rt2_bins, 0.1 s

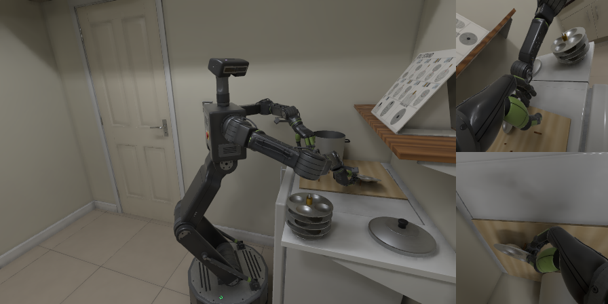R 622 -243 934, 94 31 -11, -11 -2 -99, 0, tips 15 44 123, 24 55 125, 7 57 123, -10 40 58, -21 39 53. L 400 -141 1051, 7 -17 -98, -21 96 -19, 38, tips 15 -20 124, 24 -73 125, 7 -74 125, -10 -40 66, -21 -40 59. Base. Camera -177 -1122 1450, 18 93 -34, 98 -20 -4

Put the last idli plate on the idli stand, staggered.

0 128 128 128 129 127 128 255 128 128 128 128 128 128 128 128 128 128 128 128 128 128 128 128 128 128 128 128 128 153 128 128 128 128 128 128 128 128 128 128 128 128 128 128 128 128 128 128
